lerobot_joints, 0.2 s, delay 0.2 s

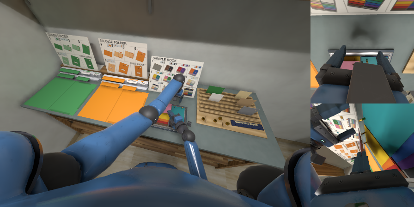R joints -10 -20 118 37 -29 -117, 499 -77 77, 86 44 -25, -31 5 -95, 1. L joints -32 53 42 -2 -91 10, 634 -120 62, 8 -1 -100, -36 -93 -2, 94. Torso joints 655. Base. Camera 103 4 731, 58 3 -81, 6 -100 0
{"right_j1.pos": -9.8, "right_j2.pos": -20.0, "right_j3.pos": 118.2, "right_j4.pos": 37.2, "right_j5.pos": -28.8, "right_j6.pos": -117.4, "right_grip.pos": 1, "left_j1.pos": -31.9, "left_j2.pos": 53.3, "left_j3.pos": 42.3, "left_j4.pos": -1.9, "left_j5.pos": -91.5, "left_j6.pos": 10.4, "left_grip.pos": 100, "t1.pos": 654.8, "forward.pos": 0.0, "left.pos": 0.0, "turn_left.pos": 0.0}

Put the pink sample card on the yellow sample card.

{"right_j1.pos": -9.8, "right_j2.pos": -20.0, "right_j3.pos": 117.8, "right_j4.pos": 37.7, "right_j5.pos": -28.4, "right_j6.pos": -118.0, "right_grip.pos": 0, "left_j1.pos": -31.9, "left_j2.pos": 53.2, "left_j3.pos": 42.3, "left_j4.pos": -1.8, "left_j5.pos": -91.5, "left_j6.pos": 10.4, "left_grip.pos": 100, "t1.pos": 654.8, "forward.pos": -0.2, "left.pos": 0.2, "turn_left.pos": 0.0}
